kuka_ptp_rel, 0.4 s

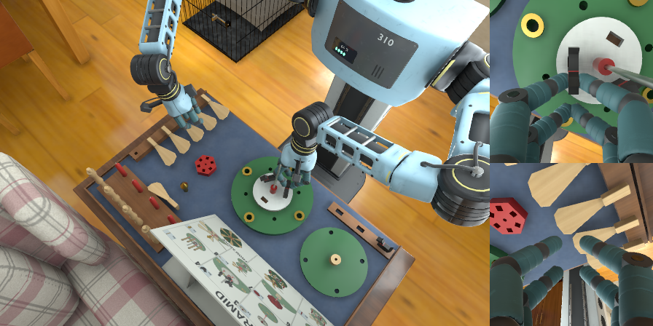R joints 103 58 -114 96 -68 84 -25, 439 -270 119, -25 15 -96, -52 -85 0, 16, tips 19 -17 131, 19 16 131, -19 17 131, -19 -17 131. L joints 99 22 -111 119 -103 77 38, 379 40 85, 20 7 -98, 48 -88 3, 3, tips 19 12 130, 19 -8 130, -19 -5 130, -19 5 130. Torso joints 683. Base. Camera 727 169 884, -34 -28 -90, -68 73 3

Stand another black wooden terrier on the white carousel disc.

R: GRIP(16.7)
L: PTP_REL {A1 -0.82, A2 -1.28, A3 -1.57, A4 0.08, A5 -2.87, A6 -0.11, A7 2.17}
L: GRIP(0.0)
